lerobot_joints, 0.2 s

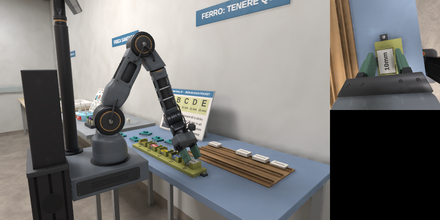R joints 9 20 142 -82 38 -29, 352 -162 51, 7 -63 -77, -99 -11 0, 49. Torso joints 523. Base. Camera -182 -823 395, 52 84 -17, 85 -53 -2
{"j1.pos": 8.9, "j2.pos": 20.0, "j3.pos": 141.6, "j4.pos": -82.4, "j5.pos": 38.3, "j6.pos": -29.2, "grip.pos": 52, "t1.pos": 523.4, "forward.pos": 0.0, "left.pos": 0.0, "turn_left.pos": 0.0}

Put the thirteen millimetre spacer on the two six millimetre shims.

{"j1.pos": 8.9, "j2.pos": 19.8, "j3.pos": 141.6, "j4.pos": -82.1, "j5.pos": 38.4, "j6.pos": -29.5, "grip.pos": 52, "t1.pos": 523.5, "forward.pos": 0.0, "left.pos": 0.0, "turn_left.pos": 0.0}
